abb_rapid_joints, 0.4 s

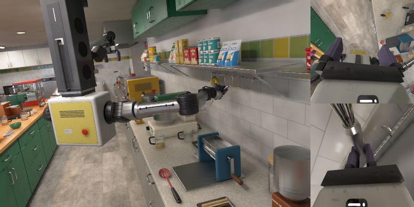R joints 57 102 -61 97 0 -37 -39, 463 -768 1309, 76 -65 0, 46 55 70, 20. L joints 145 -4 -126 37 -29 115 -143, 507 28 1572, 0 0 -100, 0 -100 0, 94. Torso joints 752. Base. Camera -1070 -802 1588, 93 31 -21, 29 -95 -11
T_ROB_R: MoveAbsJ [56.8,101.5,-60.8,96.9,0.3,-37.4,-39.0], vmax, fine, tool0;
T_ROB_R: g_MoveTo 19.5;
T_ROB_L: MoveAbsJ [144.7,-3.8,-125.8,37.0,-28.8,114.8,-143.4], vmax, fine, tool0;
T_ROB_L: g_MoveTo 94.0;
Set_torso [752.2];
Set_base [0.0,0.0,0.0];

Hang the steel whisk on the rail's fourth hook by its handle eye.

T_ROB_R: MoveAbsJ [56.7,100.8,-64.7,94.8,-15.5,-37.3,-35.7], vmax, fine, tool0;
T_ROB_R: g_MoveTo 0.0;
